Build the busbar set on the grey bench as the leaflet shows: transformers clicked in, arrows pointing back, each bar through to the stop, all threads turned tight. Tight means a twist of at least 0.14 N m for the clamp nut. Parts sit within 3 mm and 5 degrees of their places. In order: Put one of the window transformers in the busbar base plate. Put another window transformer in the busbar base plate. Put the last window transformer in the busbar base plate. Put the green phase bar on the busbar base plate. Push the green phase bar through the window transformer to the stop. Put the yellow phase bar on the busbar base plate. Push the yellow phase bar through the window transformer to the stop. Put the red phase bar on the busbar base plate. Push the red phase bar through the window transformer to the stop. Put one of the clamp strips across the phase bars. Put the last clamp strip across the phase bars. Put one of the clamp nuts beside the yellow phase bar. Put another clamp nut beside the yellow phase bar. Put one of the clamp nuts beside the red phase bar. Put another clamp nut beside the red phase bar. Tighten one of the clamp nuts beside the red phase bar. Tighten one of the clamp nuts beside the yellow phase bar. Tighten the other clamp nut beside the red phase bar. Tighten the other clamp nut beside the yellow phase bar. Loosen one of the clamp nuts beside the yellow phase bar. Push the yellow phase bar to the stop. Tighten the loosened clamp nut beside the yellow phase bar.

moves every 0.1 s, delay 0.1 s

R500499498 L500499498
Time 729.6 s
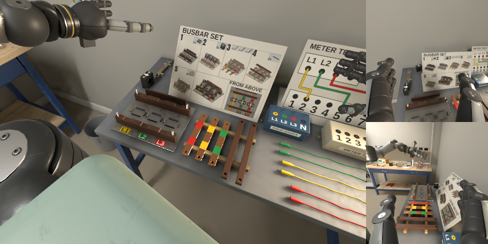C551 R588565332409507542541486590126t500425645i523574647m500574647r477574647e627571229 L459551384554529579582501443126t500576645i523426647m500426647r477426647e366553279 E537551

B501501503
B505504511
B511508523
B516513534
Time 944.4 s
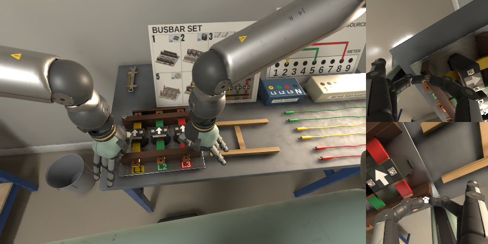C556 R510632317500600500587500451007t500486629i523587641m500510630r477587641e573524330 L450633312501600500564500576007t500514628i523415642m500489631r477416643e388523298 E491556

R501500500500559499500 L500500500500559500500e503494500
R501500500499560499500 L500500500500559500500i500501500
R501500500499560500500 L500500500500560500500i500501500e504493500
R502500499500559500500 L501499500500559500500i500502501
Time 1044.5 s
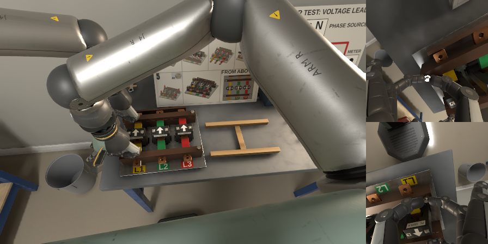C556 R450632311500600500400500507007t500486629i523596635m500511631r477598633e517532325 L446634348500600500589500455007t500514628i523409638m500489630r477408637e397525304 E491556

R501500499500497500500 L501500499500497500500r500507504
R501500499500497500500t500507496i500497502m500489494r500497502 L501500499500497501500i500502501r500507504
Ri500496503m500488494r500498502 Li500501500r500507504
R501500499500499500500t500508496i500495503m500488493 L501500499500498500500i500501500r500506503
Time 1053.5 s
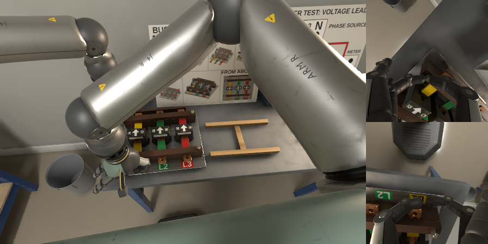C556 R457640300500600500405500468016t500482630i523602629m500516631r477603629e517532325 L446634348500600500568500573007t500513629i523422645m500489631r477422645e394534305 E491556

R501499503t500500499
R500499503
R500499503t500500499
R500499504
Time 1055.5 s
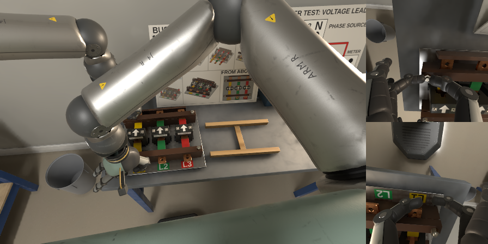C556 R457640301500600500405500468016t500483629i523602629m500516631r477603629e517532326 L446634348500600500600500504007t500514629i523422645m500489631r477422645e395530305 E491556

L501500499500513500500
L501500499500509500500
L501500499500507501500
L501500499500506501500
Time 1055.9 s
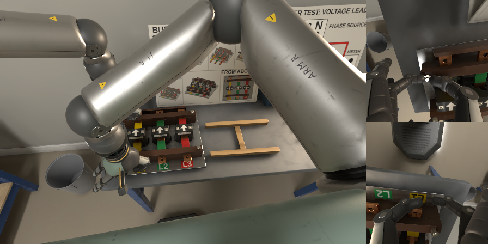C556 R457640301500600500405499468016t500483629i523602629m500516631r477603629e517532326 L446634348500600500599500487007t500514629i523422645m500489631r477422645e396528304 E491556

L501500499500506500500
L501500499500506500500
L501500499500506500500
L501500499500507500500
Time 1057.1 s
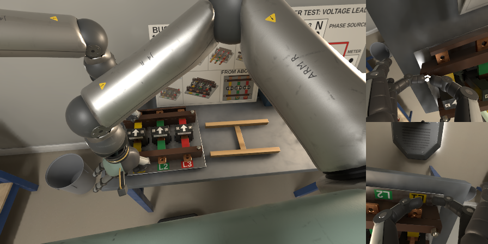C556 R457640300499600500405499468016t500483629i523602629m500516631r477603629e517532325 L446633348500600500595500468007t500514629i523422645m500489631r477422645e396527304 E491556

hold
R501498496t500499500 L501500499501502500500
R502495492500499500500t500497500m500502500 L501500499501504500500
R502490491500494500500 L501500499500504500500
R502484494500489500500 L501500499500504501500
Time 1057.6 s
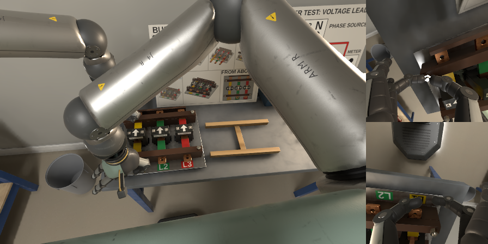C556 R457639298500600500406500467018t500481630i523602629m500517631r477603629e517532325 L446634348500600500594500465007t500514629i523422645m500489631r477422645e396527304 E491556

R501478498500484500500t500500499 L501500499500505501500
R500475501500479500500 L501500499500505500500
R497478506500477500500 L501500499500505500500
R495483511500477500500 L501500499500505500500
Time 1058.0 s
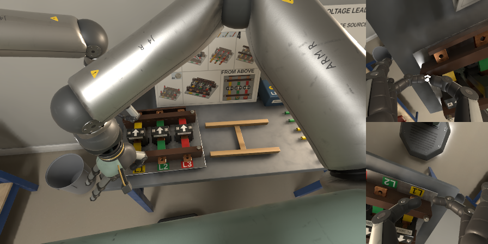C556 R457630298500600500418499443020t500480629i523602629m500518631r477603629e518525324 L446634348500600500592500460007t500514629i523422645m500489631r477422645e396526304 E491556

R493490515500479500500e500487495 L501500499500505500500
R492496517501482500500 L501500499501505500500
R491500518501484500500 L501500499501506500500
R492500516500485500500 L501500499500506500500t500481487m500531470
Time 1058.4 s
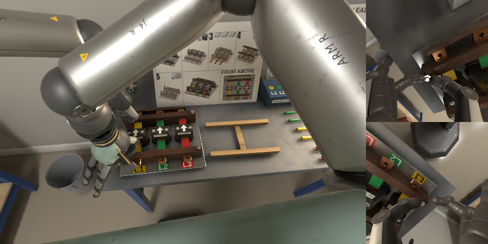C556 R453626305500600500438500421020t500480629i523602629m500518631r477603629e518519322 L446633348500600501589500454007t500514629i523422645m500489631r477422645e397526304 E491556

R494500512500488500500 L501500499500505500500
R497500508500493501500 L501500499500505500500
R499500504500497501500
hold
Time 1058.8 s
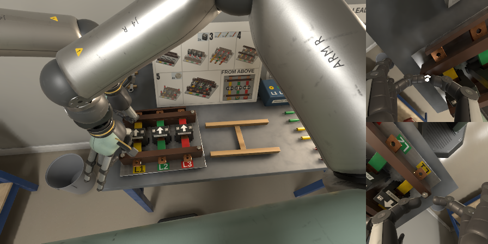C556 R451627310500600499451499413020t500480629i523602629m500518631r477603629e517519321 L446633348500600500586500448007t500514629i523422645m500489631r477422645e397526304 E491556

hold
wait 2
R501505500 Lt500485491m500526479
R501512500 L501499499t500495497m500511494
R501513500 Lt500501500m500501500
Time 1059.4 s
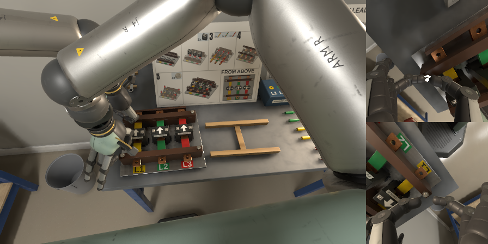C556 R450628311500600500451499413020t500480629i523602629m500518631r477603629e516520321 L446633348500600500586500448007t500514629i523422645m500489631r477422645e397526304 E491556

R502510500501500500500 L502496499m500499500
R502506499 L501483499t500501500
L500467499t500502500m500499500
R501499499 L497453499t500503500i500493496m500496500r500493497
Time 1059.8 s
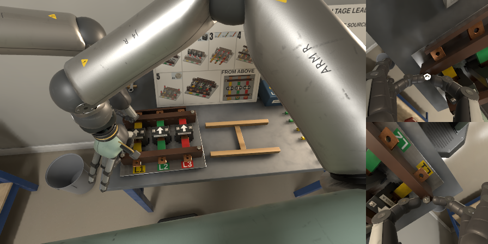C556 R451632311500600500451500413020t500480629i523602629m500518631r477603629e515523321 L446631348500600500585500448008t500514629i523422645m500488631r477422645e397524303 E491556

L495447498t500506500i500486492m500493500r500486492
L493444498t500509500i500486492m500490499r500485491
L490447499501500501500t500511501i500487491m500489499r500487491e498471482
L477460498505500502500t500508501i500489492r500488491
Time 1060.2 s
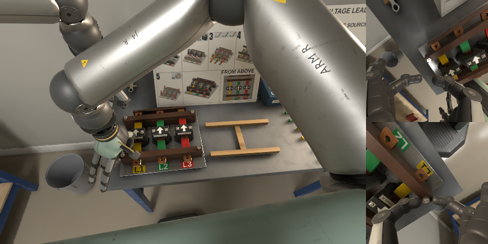C556 R451632311500600500451500413020t500480629i523602629m500518631r477603629e515523321 L444609348501600501585500448020t500520629i523411639m500482631r477410639e394513296 E491556

L463475497510500503500t500504500i500491494m500496500
L454496496513500503500i500493495r500495496
L451513496515500504500r500497498
L455519496515500504500
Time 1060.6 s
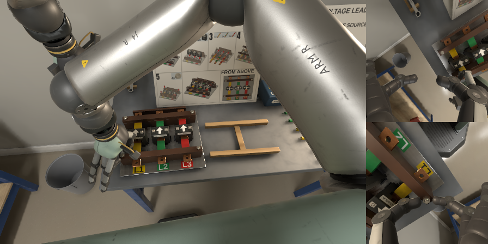C556 R450633311500600500451500413020t500480629i523602629m500518631r477603629e515523322 L429598347497599514585509448034t500527629i523399630m500475630r477399631e383508284 E491556

L462517497513500504500
L474512498509500503500e480513480
L484507498506499502500e489507487
L494502499r500498498
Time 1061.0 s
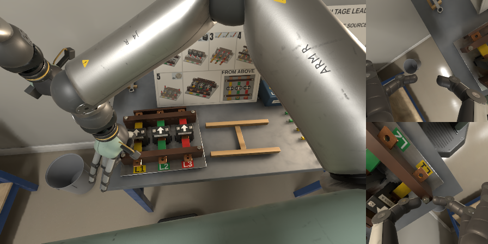C556 R451633311500600500451500413020t500480629i523602629m500518631r477603629e516523322 L412606347493595531584523451034t500527629i523397629m500475630r477399631e370515273 E491556

hold
L501499499
hold
Rt500502500m500498499
Rt500505500m500494499
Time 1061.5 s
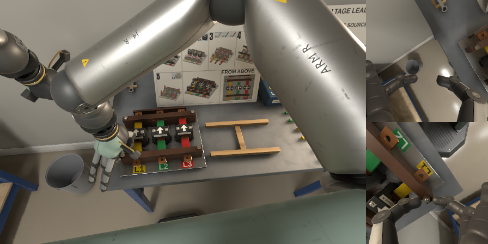C556 R451632311500600500451500413020t500481629i523602629m500518631r477603629e515523322 L410606347492594534585525453034t500527629i523397629m500475630r477399631e369516271 E491556

R501500499500501500500
Rt500504500m500495500
R501499499500501500500t500503500m500495500
R501499499500501500500t500498500m500495500
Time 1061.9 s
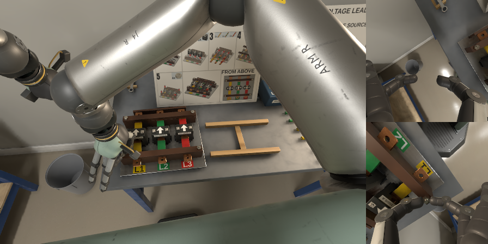C556 R451633311500600500450500413010t500485629i523602629m500512630r477603629e515523322 L410606347492594534585525453034t500527629i523397629m500475630r477399631e369516271 E491556

R501499499500501500500t500499500m500499500
R501500499500502500500t500502498i500498502m500496497r500498502
R501500499500502500500t500505498i500497503m500495497r500497503
R501500499500502500500t500504498i500497503r500496504
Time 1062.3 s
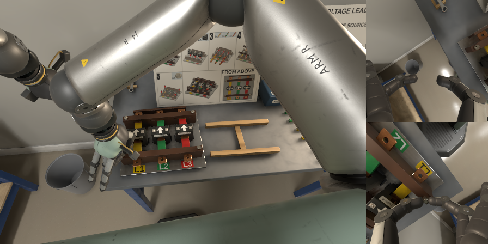C556 R451633311500600500448500414008t500484629i523602630m500510630r477602630e515523322 L410606347492594534585525453034t500527629i523397629m500475630r477399631e369516271 E491556

R501499499500502500500i500496503r500496503
R501499499500502500500t500503499r500498502
R501500499500502500500i500498502
R501500499500503500500r500499501
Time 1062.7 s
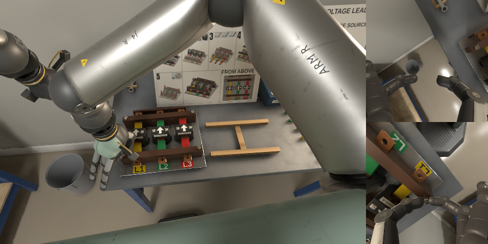C556 R451632311500600500446500416008t500485629i523597633m500510630r477599633e515523322 L410606347492594534585525453034t500527629i523397629m500475630r477399631e369516271 E491556

R501500499500504500500r500500499
R501500499500504501500i500501499m500495497r500501499
R501500499500504501500t500504498m500494497r500499500
R502500499500505500500t500505498i500501499m500493497r500497502
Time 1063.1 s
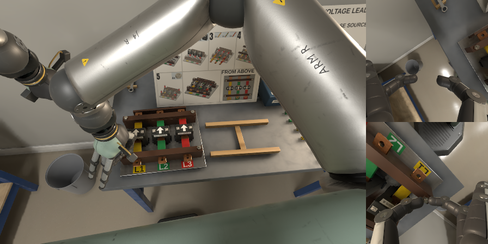C556 R451632311500600500441500419008t500485629i523597634m500510630r477598633e516524322 L410606347492594534585525453034t500527629i523397629m500475630r477399631e369516271 E491556

R502500499500506500500i500501499m500492496
R502500499500507500500
R501500499500508500500t500506497m500490495r500498502e498501499
R501500499500509500500
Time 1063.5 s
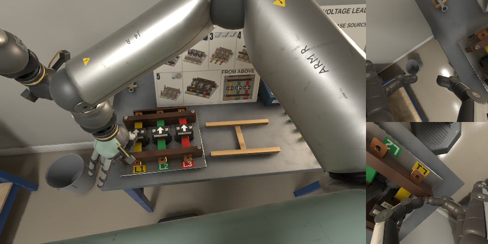C556 R451632311500600500433500426008t500485629i523595635m500510630r477595635e516524322 L410606347492594534585525453034t500527629i523397629m500475630r477399631e369516271 E491556

R501500499500510500500t500508496i500502499m500488494r500498502
R502500499500512500500
R502500499500514500500i500501499m500487492r500498501
R502500499500515500500t500509495m500486492r500499500
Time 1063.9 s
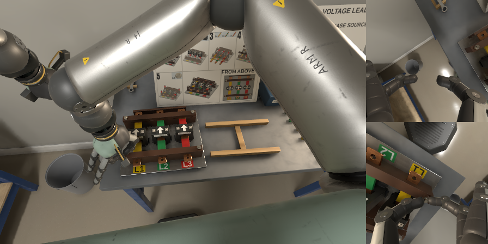C556 R451632311500600500423500436008t500485629i523596635m500510631r477594637e516525323 L410606347492594534585525453034t500527629i523397629m500475630r477399631e369515271 E491556

R502500499500516500500i500498501m500485491r500499501
R502500499500517500500t500510494i500497502r500498501
R502500499500517500500i500496503m500484490
R502500499500516500500t500511494i500495503m500483490
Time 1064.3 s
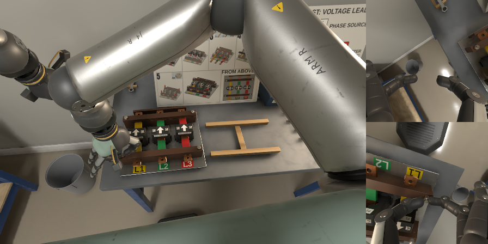C556 R451632311500600500410500457008t500485629i523594636m500511631r477591638e517528324 L410606347492594534585525453034t500527629i523397629m500475630r477399631e369515271 E491556

R502500499500516500500m500482489r500499501
R502500499500515500500
R502501499500515500500t500512492i500498501m500481487r500498501e498503500
R502501499500514500500
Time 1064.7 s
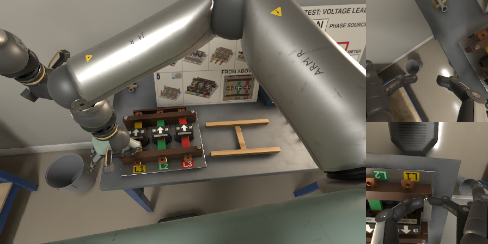C556 R451632311500600500402500478008t500485629i523589639m500511631r477590639e518530325 L410606347492594534585525453034t500527629i523397629m500475630r477399631e369515271 E491556

R502500499500513500500t500513492i500498501m500479486r500498501
R502500499500510500500
R502501499500507500500t500514491i500498501m500478485r500499501
R502501499500505500500
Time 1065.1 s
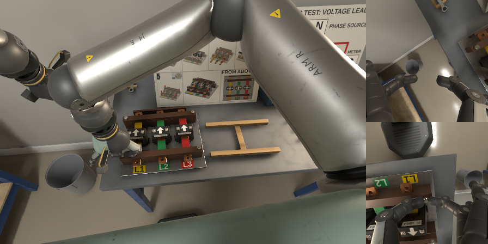C556 R451632311500600500400500494008t500485629i523587640m500511631r477588640e518531325 L410606347492594534585525453034t500527629i523397629m500475630r477399631e369516271 E491556

R502500499500504500500i500498501m500477483r500498501
R502500499500504500500t500515490i500498501m500476483
R502501499500504500500
R502501499500504500500t500516489i500498501m500475481r500498501
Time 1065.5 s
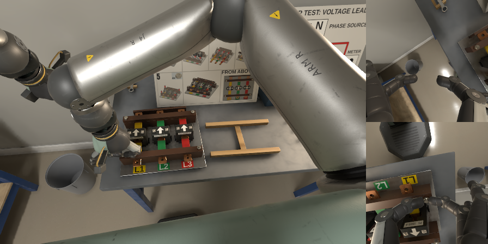C556 R451632311500600500400500500008t500486629i523585641m500511631r477585641e518532325 L410606347492594534585525453034t500527629i523397629m500475630r477399631e369516271 E491556

R502500499500505500500
R502500499500505500500i500498502m500474480r500498501
R502501499500504500500t500517488m500473479
R502501499500504500500
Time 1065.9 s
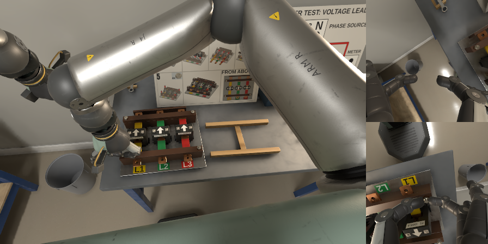C556 R451632311500600500400500507008t500486629i523584642m500511631r477584642e518532326 L410606347492594534585525453034t500527629i523397629m500475630r477399631e369516271 E491556

R502500499500504500500t500518487i500498501m500472478r500498501
R502500499500504500500
R502501499500504500500i500498501m500471476r500498501
R502501499500505500500t500519486i500498501r500498501
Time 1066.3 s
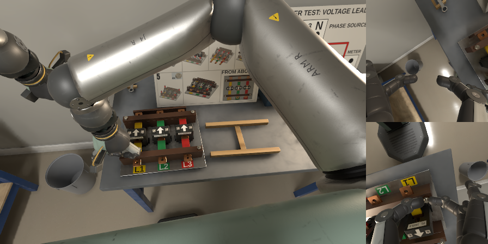C556 R451632311500600500401500512008t500486629i523582643m500511631r477582643e518533326 L410606347492594534585525453034t500527629i523397629m500475630r477399631e369516271 E491556

R501499499500500500500m500470475r500498501
hold
Rt500520485i500498501m500469474r500498501
hold
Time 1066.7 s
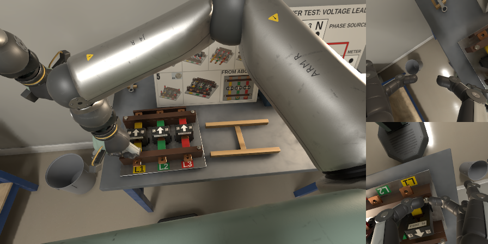C556 R450632311500600500401500512007t500486629i523580644m500511631r477580644e518533326 L410606347492594534585525453034t500527629i523397629m500475630r477399631e369516271 E491556

hold
Rt500518487m500472478r500498501
R502498499t500508495m500486492r500499500
Rt500499500i500501500m500499500r500501500
R502495499m500501500
R505482500501500501500t500499500
R512470504502500502500t500498500m500501499e516474500
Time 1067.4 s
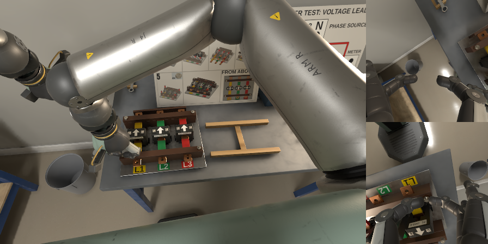C556 R451631311500600500401500512008t500485629i523580645m500511632r477580644e518532326 L410606347492594534585525453034t500527629i523397629m500475630r477399631e369516271 E491556

R533473512506500506500t500496500i500509495m500505500r500509495e540467506
R553482519511500510500t500493500i500515490m500508500r500513492e563474512
R563487523512501510500t500491500i500515490m500510499r500513492e573485512
R564489524510501508500t500490500i500511492m500510499r500513491e574490507
